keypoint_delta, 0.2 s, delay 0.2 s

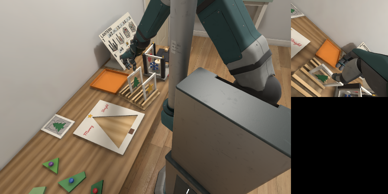R -130 558 732, 8 99 10, -79 0 62, 22, tips 16 28 124, 21 65 125, 4 65 125. Base. Camera 1567, -7 74 67, 100 9 0

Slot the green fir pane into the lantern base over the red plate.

R499528498504500497497500503t500500500i500500500 B500500500
